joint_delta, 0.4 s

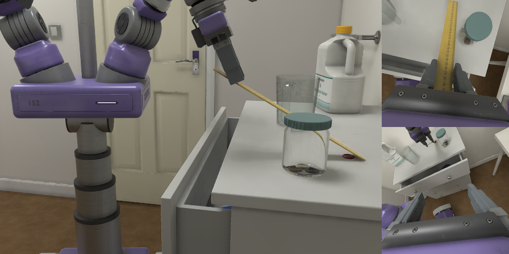R joints -9 20 -3 100 37 60 101, 456 -17 292, 4 77 -63, 92 -28 -28, 94. L joints 37 26 30 97 116 -64 102, 467 419 161, 7 40 -91, 99 -16 0, 36. Torso joints 325. Camera 1184 319 246, -97 2 -26, 2 100 0

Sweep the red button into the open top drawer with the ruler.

L469491506540510490548464
